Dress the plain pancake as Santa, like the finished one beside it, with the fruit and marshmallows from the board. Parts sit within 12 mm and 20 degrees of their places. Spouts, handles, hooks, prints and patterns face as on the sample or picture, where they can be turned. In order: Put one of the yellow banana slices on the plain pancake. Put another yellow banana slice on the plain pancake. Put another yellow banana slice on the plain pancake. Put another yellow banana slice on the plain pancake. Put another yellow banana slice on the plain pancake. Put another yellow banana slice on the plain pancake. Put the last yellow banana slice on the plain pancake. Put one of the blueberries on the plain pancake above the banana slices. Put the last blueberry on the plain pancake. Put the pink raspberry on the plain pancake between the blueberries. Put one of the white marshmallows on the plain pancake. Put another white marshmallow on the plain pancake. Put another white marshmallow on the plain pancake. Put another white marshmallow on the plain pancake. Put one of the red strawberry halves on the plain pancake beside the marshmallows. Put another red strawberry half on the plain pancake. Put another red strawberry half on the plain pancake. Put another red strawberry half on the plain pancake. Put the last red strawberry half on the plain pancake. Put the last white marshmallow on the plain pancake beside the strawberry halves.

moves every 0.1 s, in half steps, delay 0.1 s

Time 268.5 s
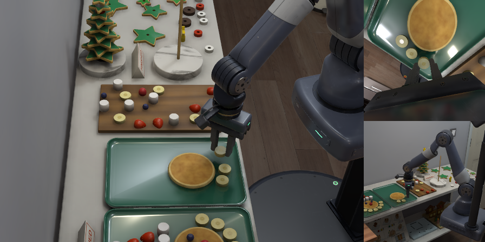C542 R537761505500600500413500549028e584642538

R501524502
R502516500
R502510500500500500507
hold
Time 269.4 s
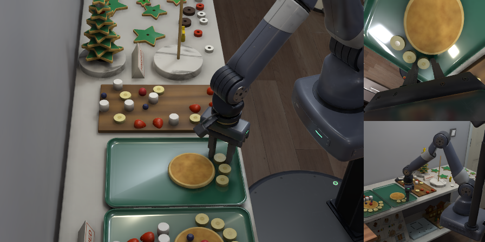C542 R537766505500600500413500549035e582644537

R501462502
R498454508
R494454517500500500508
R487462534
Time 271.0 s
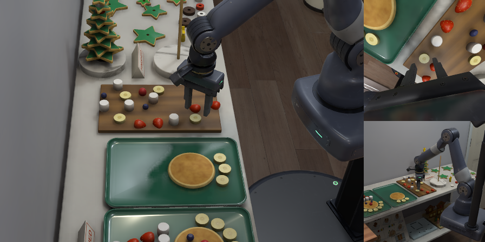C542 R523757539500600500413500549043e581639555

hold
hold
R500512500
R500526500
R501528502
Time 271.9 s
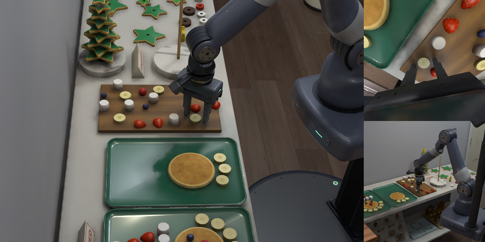C542 R523764539500600500413500549043e576642553

hold
R500500500500502500485
hold
hold
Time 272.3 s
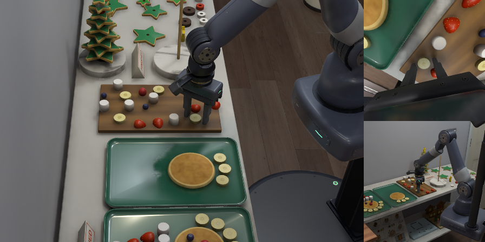C542 R523764539500600500413500550034e576642553

R501498502
hold
hold
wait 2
R500482500
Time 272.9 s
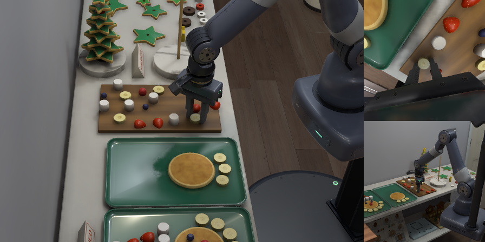C542 R523764539500600500413500550029e576642553

R500464498500498500500
R503456495500490500500
R503470495500490500500
hold
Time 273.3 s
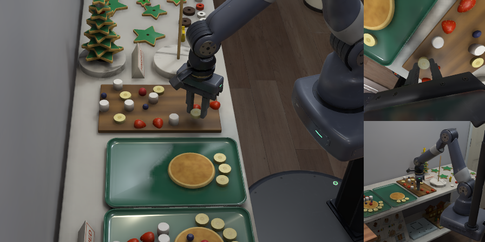C542 R523757538500600500411500546029e581639554

hold
hold
R503498495500490500500
R506500485500480500500
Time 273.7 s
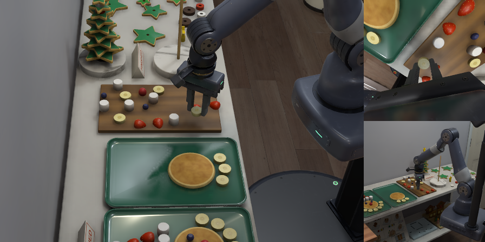C542 R523757538500600500409500542029e581639554

R511502466498472500500
R513504450498468500500
R516504436500466500500
R520504429500466500500
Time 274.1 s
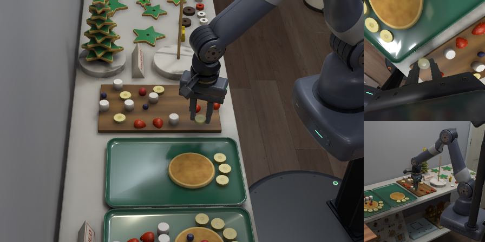C542 R526757527500600500402500520029e581640549

R520504431500468500500
R517504440500468500500
R513504458498472500500
R509502473498476500500
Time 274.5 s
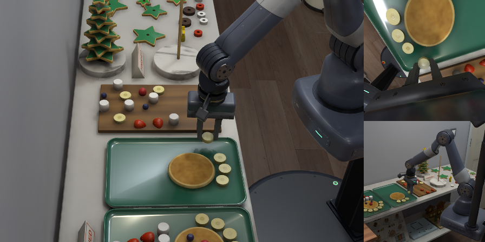C542 R529759514500600500400500496029e582641543

R503500488
R500498498500496500500
hold
hold
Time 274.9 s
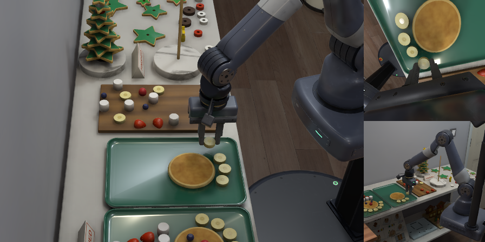C542 R530759512500600500400500490029e582642542

R501512502
R501524502
R501526502
R501524502
R501518502
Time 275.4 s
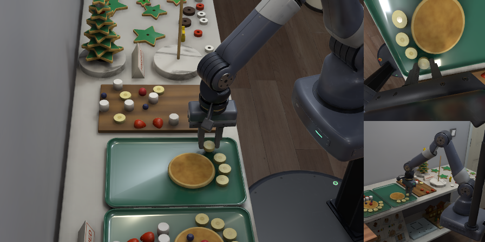C542 R530763512500600500400500490029e579644540

R502510500500500502507
hold
hold
R500500502
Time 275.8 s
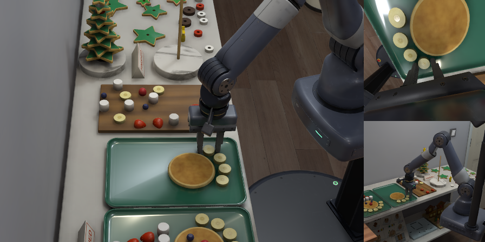C542 R530766512500600500400500490036e578644540

hold
hold
hold
R501480502
R501462502
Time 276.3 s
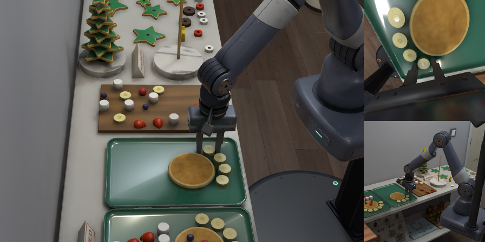C542 R530765512500600500400500490036e579644540

R496454509
R491456518500498500503
R480462536498496500500
R469472556
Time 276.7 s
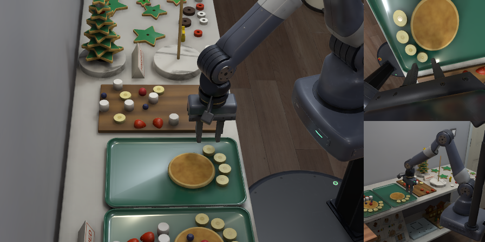C542 R528756515499600500401499489039e583640545

R459484572500498500500
R454494581502496500500
R452500583
R454500583500496500500
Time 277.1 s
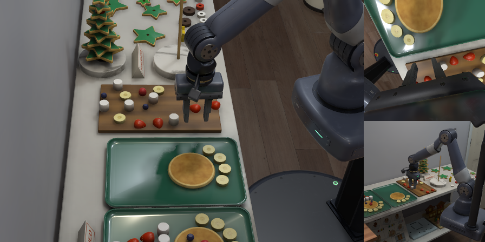C542 R519753531500600500401500487039e579641552

R454498583
R454500583500498500500
R452500583500496500500
R453500581
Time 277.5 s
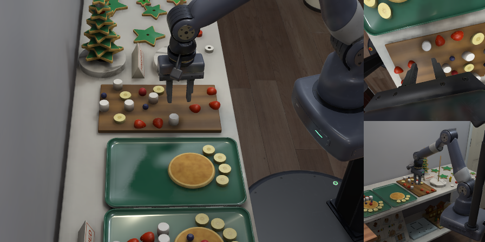C542 R508753549500600499401500485039e573644560

R458508576502498500500
R464514567502498500500
R476514547
R484512529500498502500
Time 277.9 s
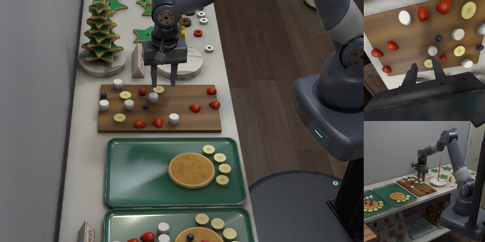C542 R499755565501600500401500483039e566648566

R493508513
hold
R502498500
hold
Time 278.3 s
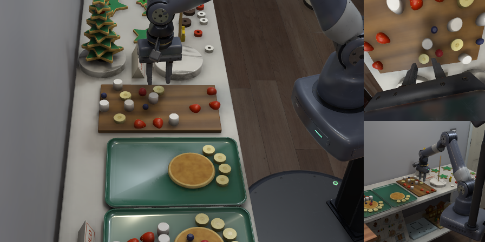C542 R497757567500600499402500482039e565649567

hold
hold
hold
R502498499
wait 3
R502512500
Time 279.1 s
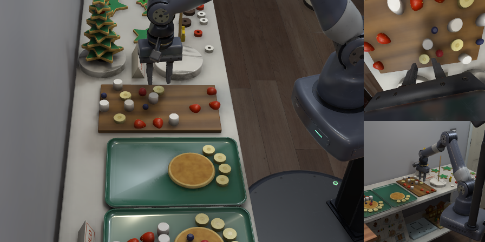C542 R498757567500600499402500482039e566649567

R501524502
R500528502
R502524500
R502518500
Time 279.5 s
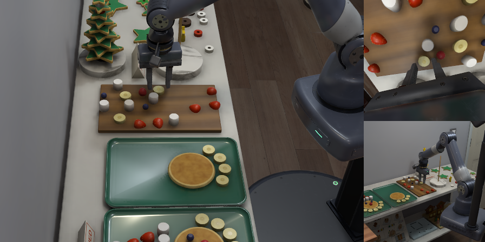C542 R498762567500600499402500482039e563651567

R502510500
R502504500
hold
R502500500500498500490
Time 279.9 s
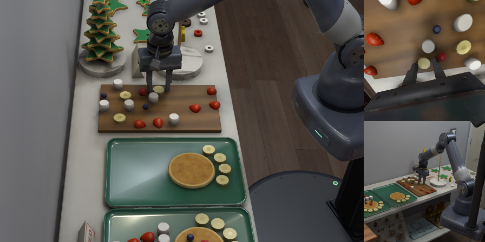C542 R498764567500600499402500482039e562652567

hold
hold
hold
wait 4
R500480500
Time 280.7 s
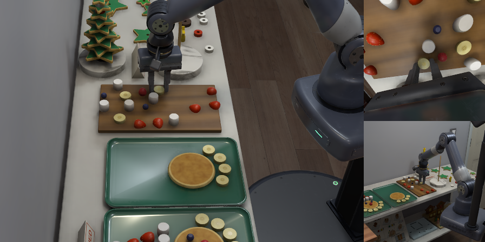C542 R498764567500600499402500481029e562652567

R500464500
R502472500
hold
hold
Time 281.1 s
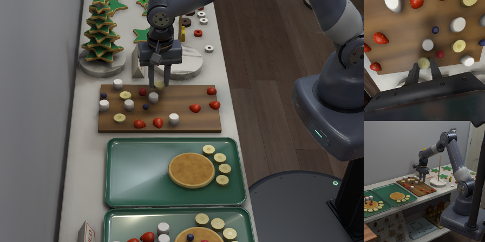C542 R498759567500600499402500481029e564650567

R502482500
R502462499
R504454493502498500500
R509454482502496500500
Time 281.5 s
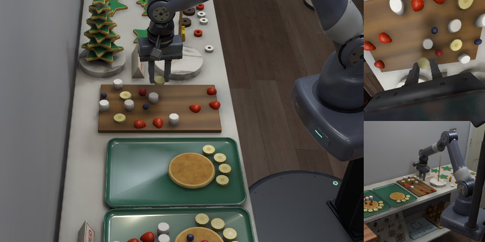C542 R498753566500600500402500481029e567647566

R519462459500494500500
R528476439500494500500
R534488422500494500500
R539496411500492500500
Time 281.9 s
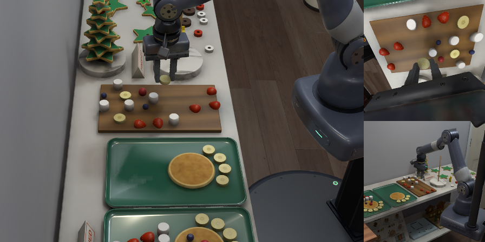C542 R503747554500600500403500476029e574643561

R540498407498492500500
R540504407498494500500
R542530409500494500500
R541554411500492500500
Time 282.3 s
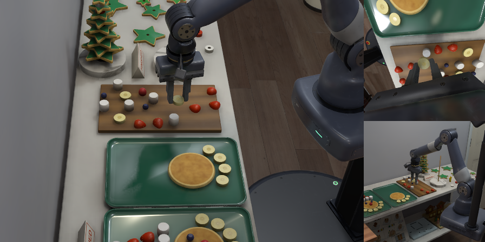C542 R512750533499600500404500471029e577642552

R538548417499492498500
R533526428498494500500
R524514446500494500500
R515510467
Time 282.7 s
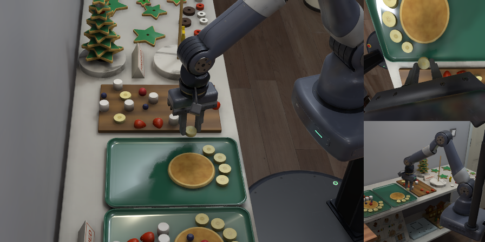C542 R519758517500600501406500466029e577644544

R507506487498498500500
R502502499
hold
hold
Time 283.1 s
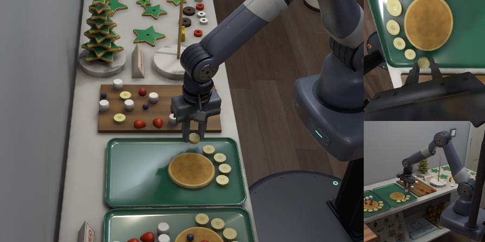C542 R520759515500600500406500465029e576645543

hold
R502498500
R502504500
R501518502
R501526502
R500526502
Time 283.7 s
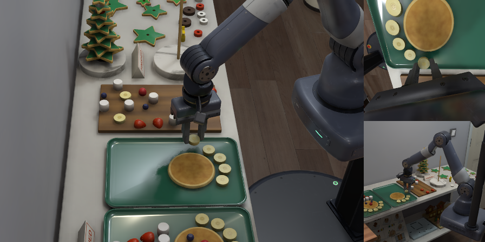C542 R520761515500600500406500465029e575646542

R501520502
R501514502
R502506500500500502505
hold
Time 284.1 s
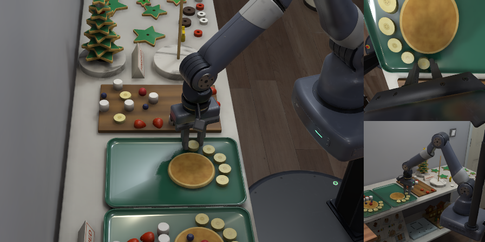C542 R520766515500600500406500465029e573648541

R502498500500500500500
hold
R500500502
hold
hold
